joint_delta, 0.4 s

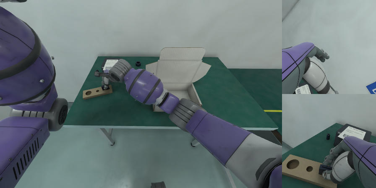R joints 77 4 -50 80 25 -63 54, 606 124 44, -1 43 -90, 99 11 4, 7, tips 15 34 124, 25 55 125, 6 57 125, -10 43 56. L joints 89 9 -19 137 -1 -115 109, 525 106 454, 81 -57 -14, -57 -82 9, 96, tips 15 12 123, 23 -106 124, 6 -106 125, -10 -40 66. Torso joints 383. Base. Camera 177 -12 457, 63 -10 -77, -16 -99 0

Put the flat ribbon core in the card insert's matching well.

R492496498497475506517493t502515495i497490496m500494497r500500500 Lt500500500i500500500m500500500r500500500
